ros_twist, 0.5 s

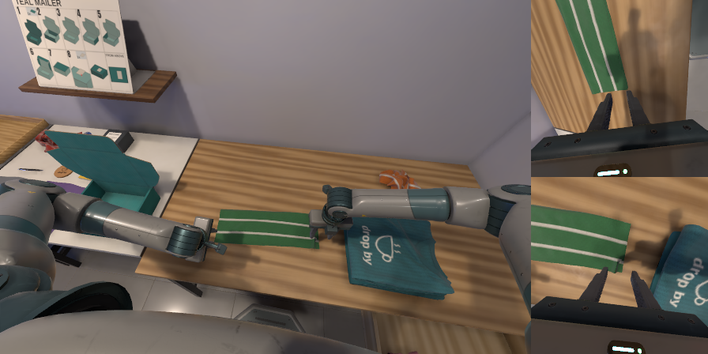R 470 -138 893, 5 0 -100, 11 -99 0, 54. L 391 262 895, 40 5 -92, -92 1 -40, 34. Base. Head 10 52. Camera 129 14 1651, 60 11 -79, 17 -98 0

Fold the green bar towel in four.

right_twist: {linear: {x: -0.015, y: 0.016, z: 0.018}, angular: {x: 0.00, y: -0.03, z: 0.00}}
right_gripper: {position: 0.057}
left_twist: {linear: {x: 0.053, y: -0.016, z: 0.027}, angular: {x: 0.05, y: 0.18, z: -0.33}}
left_gripper: {position: 0.037}
cmd_vel: {linear: {x: 0.000, y: 0.000}, angular: {z: 0.000}}
head: {pan: 0.00, tilt: 0.00}
